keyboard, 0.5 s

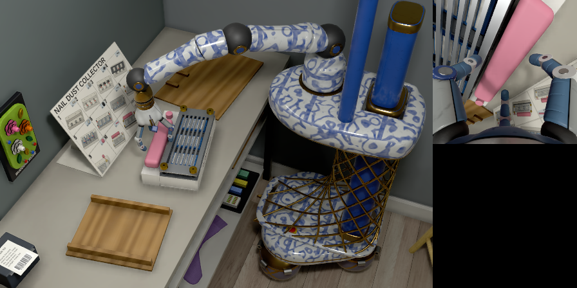R -223 1367 1396, 12 99 -1, -97 12 19, 92, tips 0 -53 147, 48 27 146, -47 28 147. Base. Camera 1462, -1 71 71, 100 1 0

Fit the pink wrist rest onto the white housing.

> d29 r70 w9 x1
